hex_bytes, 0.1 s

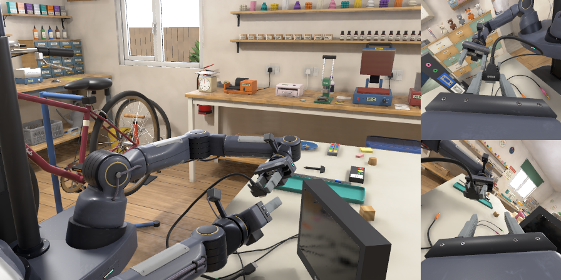R 134 405 755, 62 4 79, 60 -67 -44, 61. L 141 411 870, -51 25 -82, -68 47 56, 39. Camera 1358, 0 29 96, 100 0 0

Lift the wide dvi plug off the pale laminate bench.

8537B88338088947F77208167C283083C8808AEFCB
